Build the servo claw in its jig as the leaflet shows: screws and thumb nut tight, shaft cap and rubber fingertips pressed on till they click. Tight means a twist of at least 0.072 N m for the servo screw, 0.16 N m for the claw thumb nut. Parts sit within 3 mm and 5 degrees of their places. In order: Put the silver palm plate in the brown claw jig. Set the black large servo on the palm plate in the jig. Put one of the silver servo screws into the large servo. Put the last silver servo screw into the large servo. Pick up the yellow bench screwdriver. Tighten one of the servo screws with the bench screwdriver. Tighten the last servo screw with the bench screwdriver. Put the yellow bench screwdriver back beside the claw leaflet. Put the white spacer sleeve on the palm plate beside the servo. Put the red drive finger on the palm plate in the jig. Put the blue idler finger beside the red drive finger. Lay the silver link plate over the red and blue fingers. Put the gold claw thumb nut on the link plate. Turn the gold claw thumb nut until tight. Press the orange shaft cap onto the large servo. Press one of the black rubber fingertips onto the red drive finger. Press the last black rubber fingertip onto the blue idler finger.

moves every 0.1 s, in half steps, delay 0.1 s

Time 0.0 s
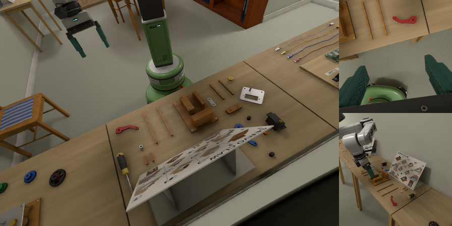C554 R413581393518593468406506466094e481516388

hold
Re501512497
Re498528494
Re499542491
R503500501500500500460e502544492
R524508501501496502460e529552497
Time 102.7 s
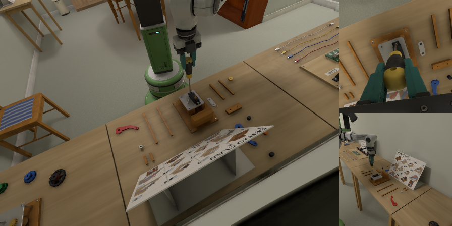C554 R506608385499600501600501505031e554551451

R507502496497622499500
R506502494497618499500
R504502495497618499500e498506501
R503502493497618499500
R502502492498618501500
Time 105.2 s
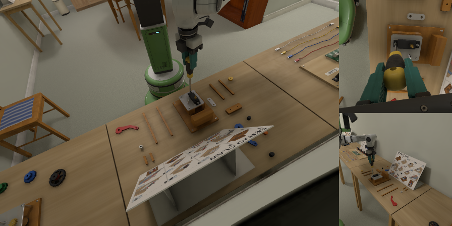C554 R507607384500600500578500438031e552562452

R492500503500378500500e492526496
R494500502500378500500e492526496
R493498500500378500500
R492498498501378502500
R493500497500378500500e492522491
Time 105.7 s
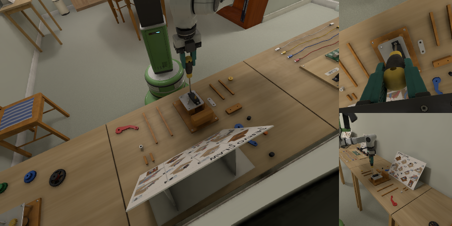C554 R505607384500600500590500543031e550570450

R495500496500382500500e502490492
R496498493500386500500e504488492
R498498494500386500500e506484494
R498500494500384500500e502494496
R501500494500384500500e505480497
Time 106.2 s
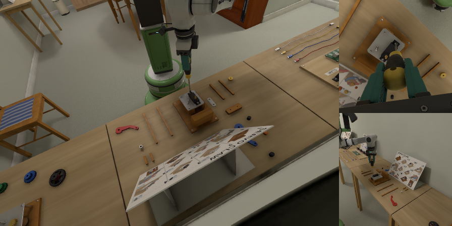C554 R504607383500600500505500600031e550568448

R501500494500384500500e504486495
R501500494500412500500e502494496
R501506497500458500500e503492501
R498506501500520500500e509466503
R499504506500578500500
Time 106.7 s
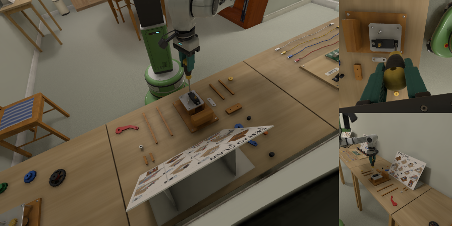C554 R504608382500600500440500580031e552564448

R498502508500612500500e508470509
R500502507500622500500
R502504506500624500500e506472506
R502502506500624500500
R504502507499624498500
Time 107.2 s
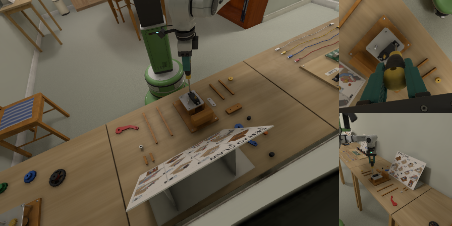C554 R504608384499600500537500593031e553556450

R506504506499624498500e505480511
R507504503499622498500e504474507
R508504502499622498500
R507504500499624498500
R508504497497624499500
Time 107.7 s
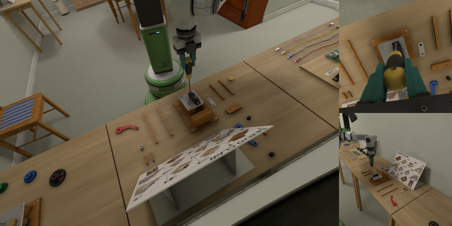C554 R506608385499600501600501508031e554551452

R507504496497622499500
R506502494497620499500
R504502495497618499500e499500498
R503504493497616499500e498510497
R502504492498616501500
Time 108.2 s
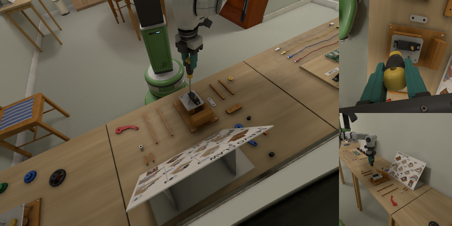C554 R507608384500600501552501415031e554549451

R502504492498618501500e498512497
R498504494498620501500
R496502493498620501500e499510496
R496502493498622501500e498510494
R494502494498624501500e498510494
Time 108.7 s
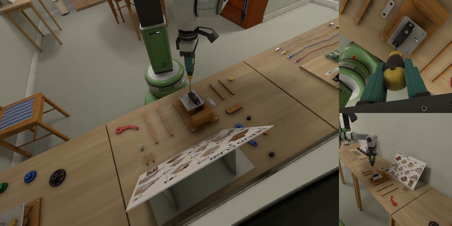C554 R507608382500600501449501414031e554550449

R495502496498604501500e498512497
R496502498498558501500
hold
hold
R501498502500450500500
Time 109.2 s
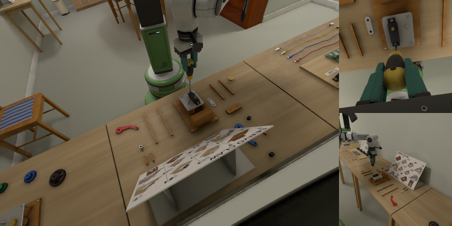C554 R506608381500600500410500457031e554552449

R505492504500400500500
R503492505500380500500e499512510
R502496506500378500500e498512508
R502500506500378500500
R502498506500378500500
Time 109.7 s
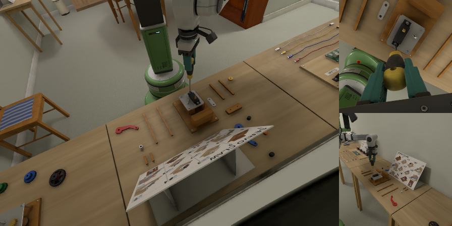C554 R507607382500600500478500402031e553556451

R500498507502378499500e498518504
R498500508502378499500
R496500508500378500500
R494498506500376500500e494524502
R493498504503376501500e494522494
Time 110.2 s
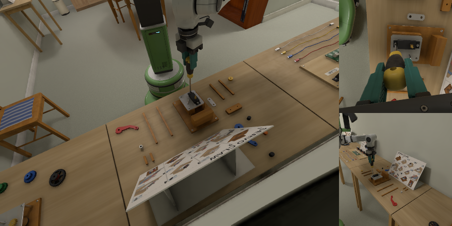C554 R507607384500600500578500438031e552562452

R492500503501378502500e492526496
R493500500500378500500e491530494
R492498498500378500500
R493500497502378499500
R493500497502378499500e493522490
